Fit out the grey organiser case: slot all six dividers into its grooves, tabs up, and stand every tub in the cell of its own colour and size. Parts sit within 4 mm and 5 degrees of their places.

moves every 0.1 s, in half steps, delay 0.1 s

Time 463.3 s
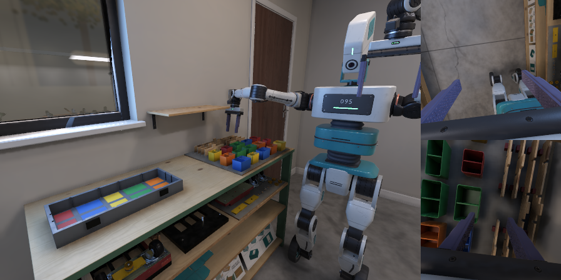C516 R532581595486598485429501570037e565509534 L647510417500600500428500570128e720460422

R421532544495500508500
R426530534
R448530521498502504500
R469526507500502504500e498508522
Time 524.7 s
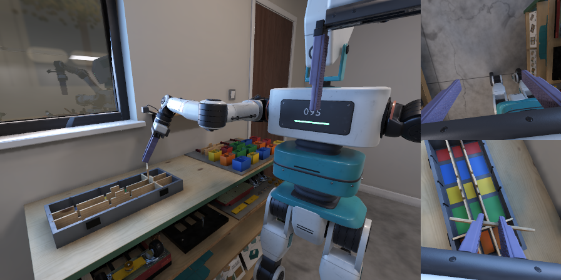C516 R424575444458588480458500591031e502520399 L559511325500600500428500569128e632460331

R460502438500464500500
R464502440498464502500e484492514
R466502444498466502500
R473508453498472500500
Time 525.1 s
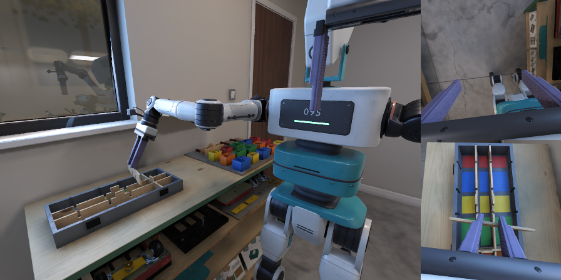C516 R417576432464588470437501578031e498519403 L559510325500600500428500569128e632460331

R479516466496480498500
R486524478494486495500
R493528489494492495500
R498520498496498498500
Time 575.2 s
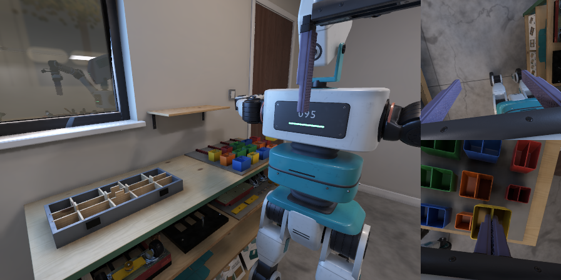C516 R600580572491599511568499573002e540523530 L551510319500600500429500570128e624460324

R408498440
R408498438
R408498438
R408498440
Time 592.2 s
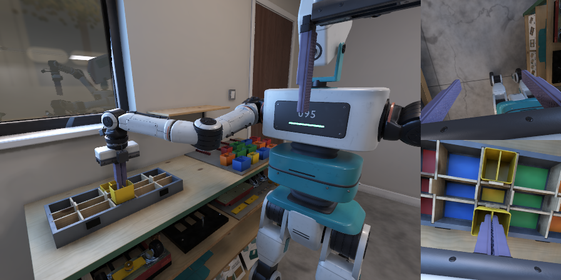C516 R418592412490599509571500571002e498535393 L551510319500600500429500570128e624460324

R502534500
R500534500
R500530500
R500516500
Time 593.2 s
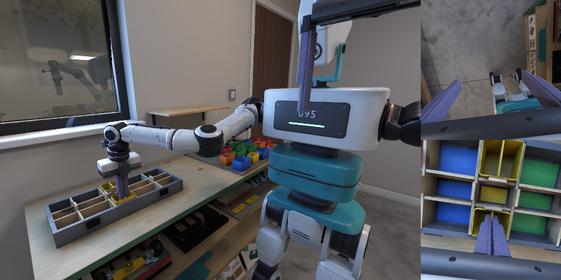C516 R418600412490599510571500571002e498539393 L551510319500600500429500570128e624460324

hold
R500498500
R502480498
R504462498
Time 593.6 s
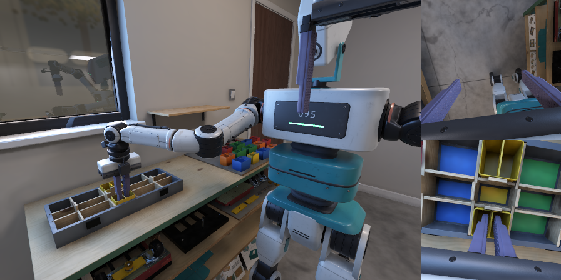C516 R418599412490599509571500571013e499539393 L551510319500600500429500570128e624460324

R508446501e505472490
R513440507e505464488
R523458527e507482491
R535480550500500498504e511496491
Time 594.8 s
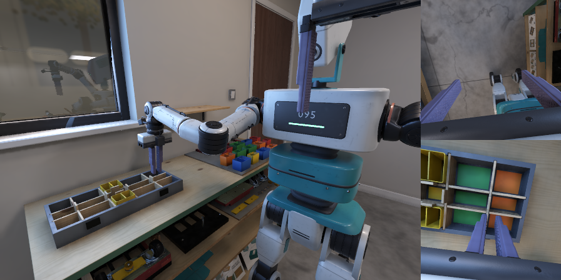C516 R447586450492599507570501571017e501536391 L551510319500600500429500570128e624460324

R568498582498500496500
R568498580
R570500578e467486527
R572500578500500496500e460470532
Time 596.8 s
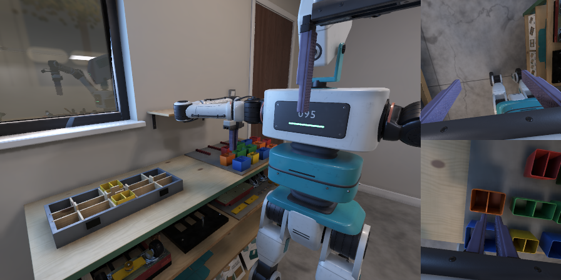C516 R538587516498600501570500571017e474524484 L551511319500600500429500570128e624460324

R601504519
R593508514
R568514507500500496500
R538518504
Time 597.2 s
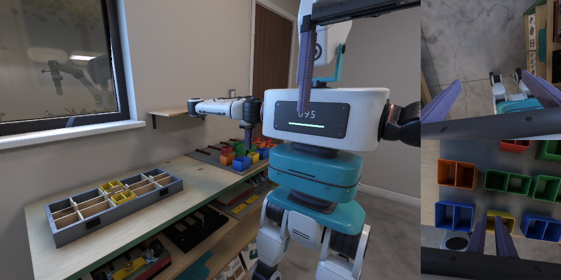C516 R559588519499600500570501571017e487524504 L551510320500600500429500570128e624460324

R516514502
hold
hold
hold
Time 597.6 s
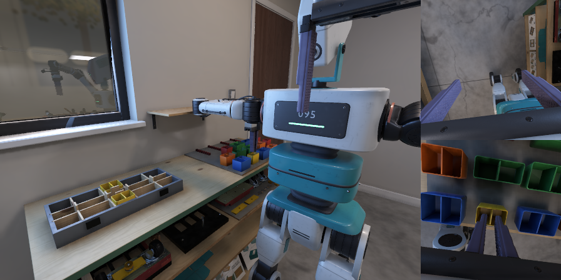C516 R562590520500600500570500571017e488524506 L551510319500600500429500570128e624460324

R500510502
R500522504
R500532504
R500536500
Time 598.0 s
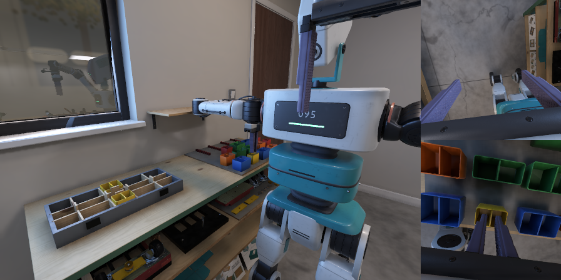C516 R562595520500600500570500571017e488524506 L551510319500600500429500570128e624460324

R500534500
R500526500
R500514500
hold
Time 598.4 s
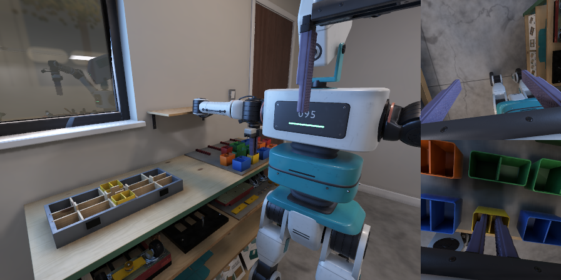C516 R562600520500600500570500571017e489524506 L551510319500600500429500570128e624460324

R500500500
R500500500500500500483
hold
hold
hold
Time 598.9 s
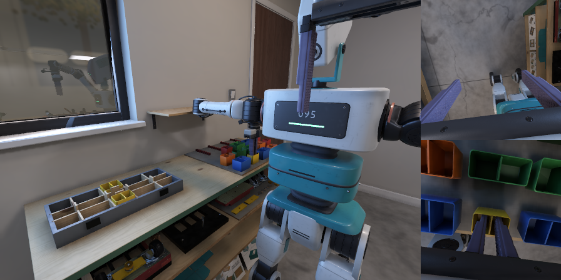C516 R562601520500600500570500571002e489524506 L551510319500600500429500570128e624460324

hold
hold
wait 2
R500480500
R500458500
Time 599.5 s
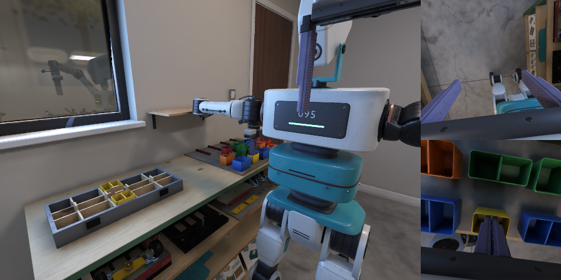C516 R562599520500600500570499571002e488524506 L551510319500600500429500570128e624460324

R498438500
R494424499
R476430496
R457446489
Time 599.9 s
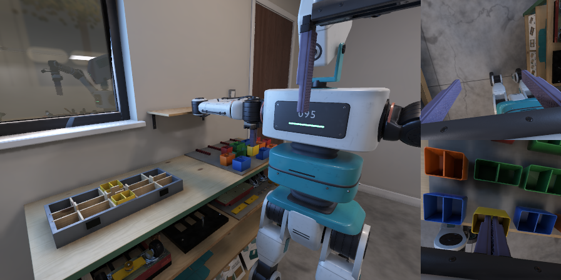C516 R559583520501600501570499571002e486524503 L551510319500600500429500570128e624460324

R429468483e453510435
R410486476e441518407
R400496471e439520387
R399498467e449508376
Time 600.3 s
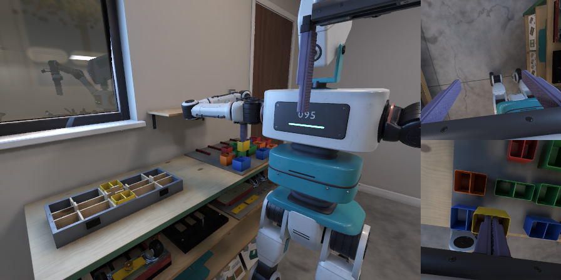C516 R539579514501600501570499571002e474527484 L551510319500600500429500570128e624461325

R397498463e460482365
R399496461e472470360
R400496457e491466358
R402496454e503482360
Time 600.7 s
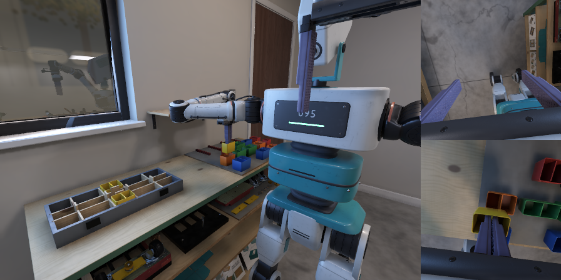C516 R516579505501600500570499571002e468522452 L551511319500600500429500570128e624460324

R405496450e516496369
R407496446e529482378
R408498442e538482387
R410498438e543502400
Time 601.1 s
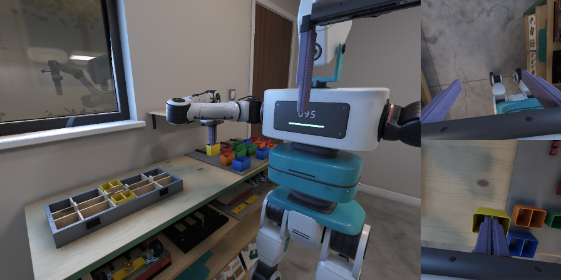C516 R496578493501600501570499571002e474520424 L551510319500600500429500570128e624460324

R414498435e545512412
R417498431e551488419
R419500429e554478425
R421500427
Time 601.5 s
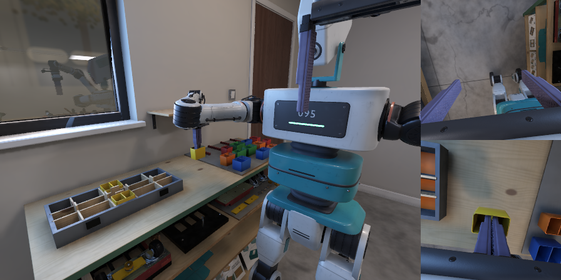C516 R480578479501600501570499571002e485519405 L551511319500600500429500570128e624460324

R421498427
R419498429
R419502429
R419502429
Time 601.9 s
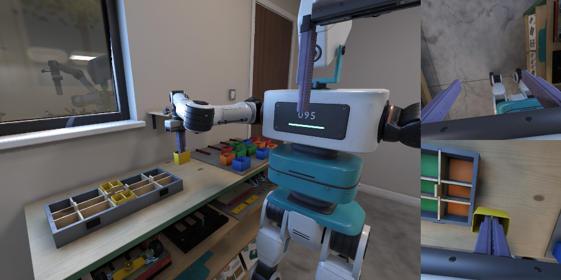C516 R462578463501600501570499571002e493522396 L551510319500600500429500570128e624461325

R419502429
R419502431
R417502433
R414502435
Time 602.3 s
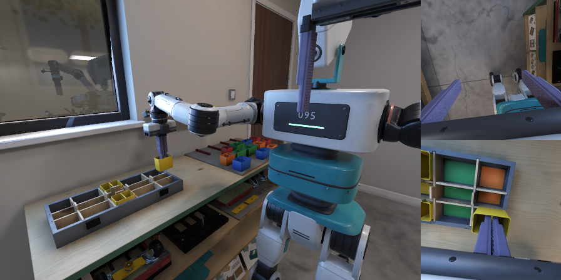C516 R444578448501600501570499571002e495523394 L551510319500600500429500570128e624461325

R414502435e487488513
R414502437
R412500438
R412502438
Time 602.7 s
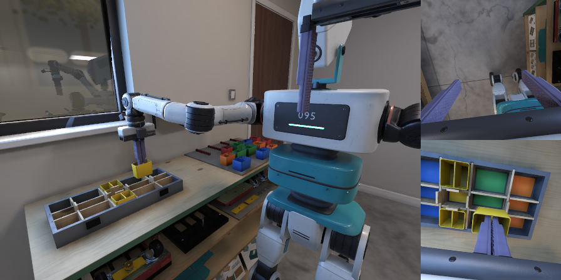C516 R422578431501600501570498571002e490521398 L551510319500600500429500570128e624461325

R415504443
R427508452
R449518469
R471526485
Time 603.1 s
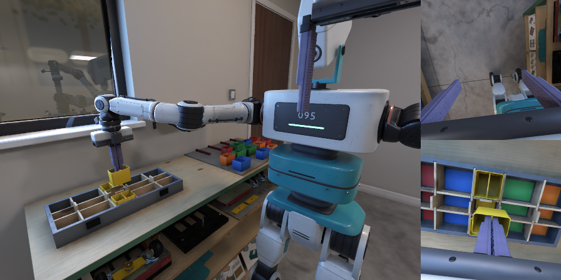C516 R409581422501600501570499571002e483522407 L551510319500600500429500570128e624461325

R488520497
R496506502
hold
hold
R500504504500500502500 Le502488496
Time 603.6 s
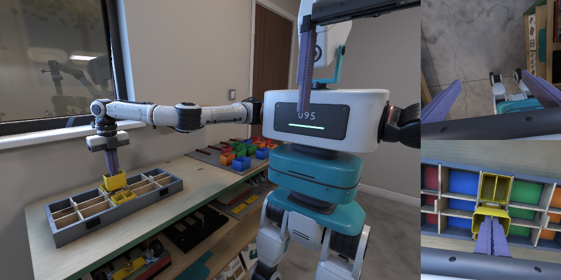C516 R408583421500600500570500571002e482523408 L551510319500600500429500570128e624461325

R498510504
R500518502
R500524502
R500524500
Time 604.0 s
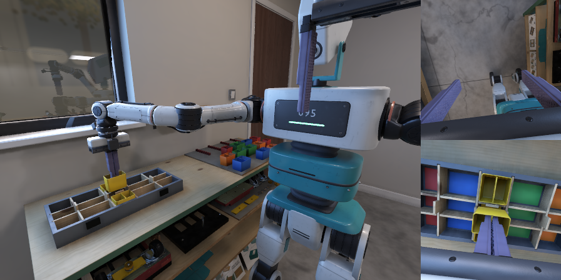C516 R408586422499600500570500571002e482524408 L551511319500600500429500570128e624460324

R500524500
R500526500
R500530500
R500534500
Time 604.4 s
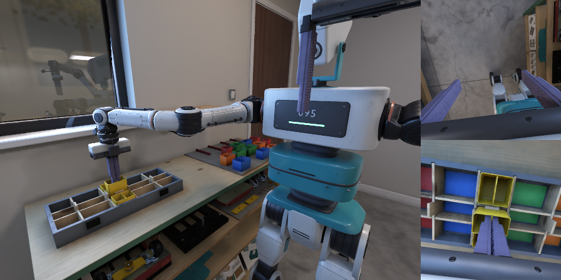C516 R408592422499600500570500571002e482527408 L551510319500600500429500570128e624460324

R500536500
R500534500
R500528500
R500516500
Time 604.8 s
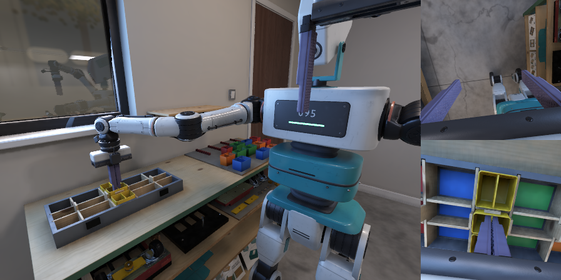C516 R408600422499600500570500571002e483531408 L551510319500600500429500570128e624460324

hold
R500500500
hold
R500500500500500500511
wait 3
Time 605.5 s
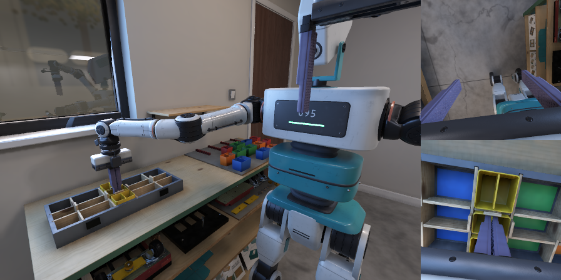C516 R408601422499600500570500571010e483532408 L551510319500600500429500570128e624460324

hold
hold
R500498500
R500482500
R502462502
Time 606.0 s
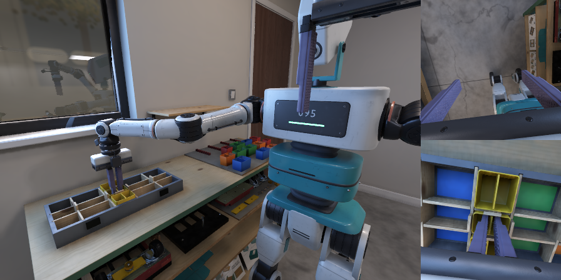C516 R408599422499600500570500571013e483531408 L551511319500600500429500570128e624460324

R507444507
R517440514e508464485
R537460530
R557482548500500498504
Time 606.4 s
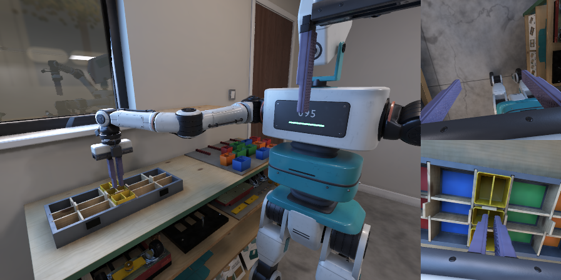C516 R412588426499600500570501571013e485525404 L551511319500600500429500570128e624460324

R570494562
R577498568
R583498571
R583496573e518504484
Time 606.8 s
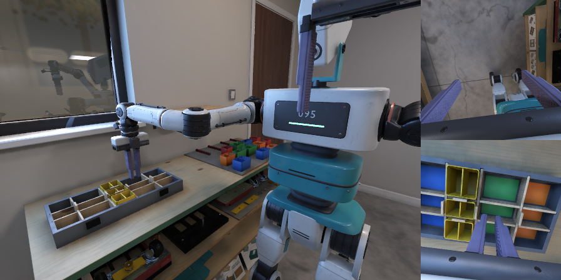C516 R427587438499600500570501571017e491527397 L551510319500600500429500570128e624460324

R583498573e511500489 Le502498498
R583500573
R583500573
R581496573
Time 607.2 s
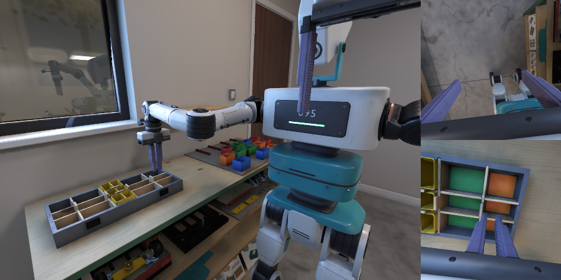C516 R447586456499600500570501571017e493527396 L551511319500600500429500570128e624460324

R583498573
R583498573
R581500573
R581500573
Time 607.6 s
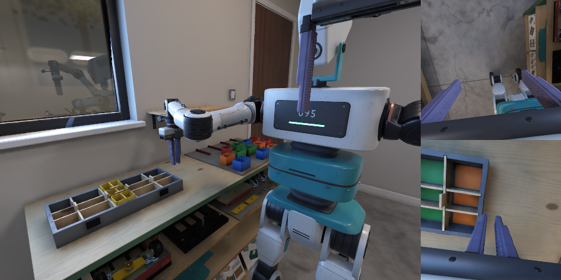C516 R463586470499600500570501571017e488528401 L551510319500600500429500570128e624460324

R583500573
R581498573
R581498571
R581500571
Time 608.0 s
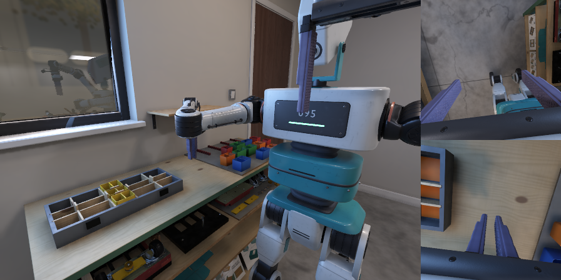C516 R481586486499600500570501571017e479527413 L551510319500600500429500570128e624460324

R581500573
R581500573
R581500571
R581500571
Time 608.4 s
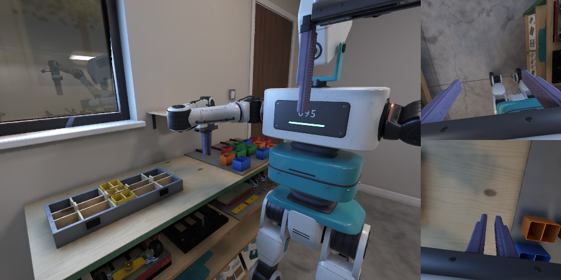C516 R502586503499600500570501571017e470525436 L551510319500600500429500570128e624460324

R583502571
R583502571
R581500571
R581500573
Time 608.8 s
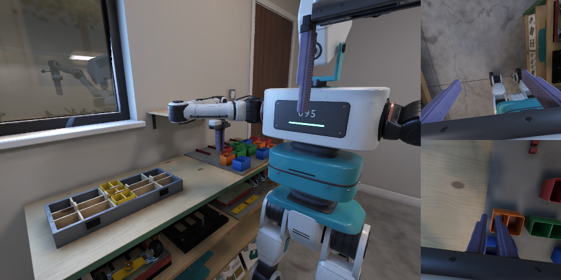C516 R518586517499600499570501571017e469523465 L551510319500600500429500570128e624460324

R581502573
R581502573
R581502571
R581502571
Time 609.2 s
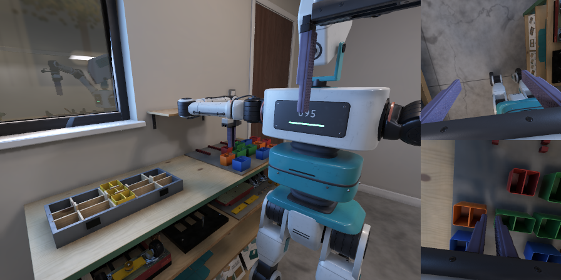C516 R536586533500600499570501571017e478522491 L551510319500600500429500570128e624460324

R581502571
R581502571
R579504569
R572508564
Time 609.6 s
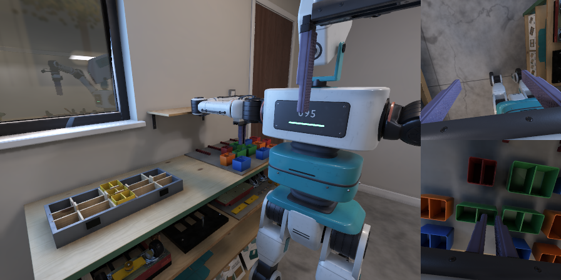C516 R556587550500600499570501571017e493523511 L551510319500600500429500570128e624460324

R551514548
R529520527
R513514513
hold
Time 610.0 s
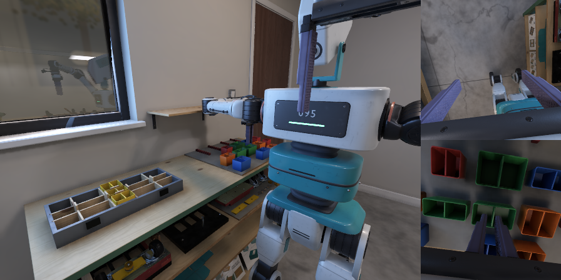C516 R564590558500600500570501571017e501524517 L551510319500600500429500570128e624460324

hold
hold
hold
R498510500
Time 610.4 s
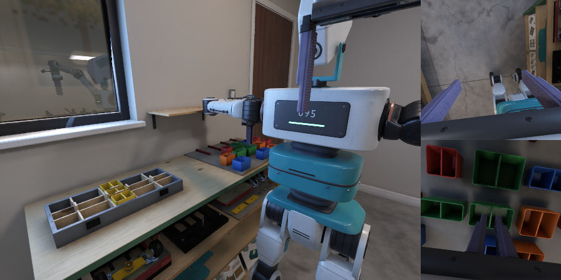C516 R564590558500600500570500571017e501524517 L551510319500600500429500570128e624460324

R498522500
R500532500
R500536500
R500534500
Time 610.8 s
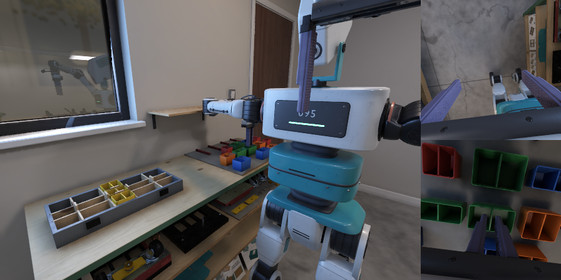C516 R564597558500600500570500571017e501525517 L551510319500600500429500570128e624460324

R500526500
R500514500
hold
hold
